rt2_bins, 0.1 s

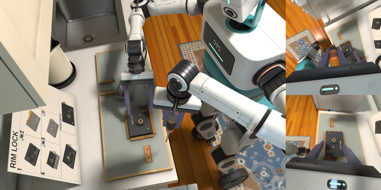R 462 -4 987, 20 57 -79, 95 -32 1, 82. L 403 183 1158, 10 -8 -99, 88 -46 12, 28. Base. Camera 565 574 1932, -12 -56 -82, -94 34 -9

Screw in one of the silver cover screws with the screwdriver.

0 124 120 127 134 126 117 81 133 118 126 129 130 137 255 128 128 128
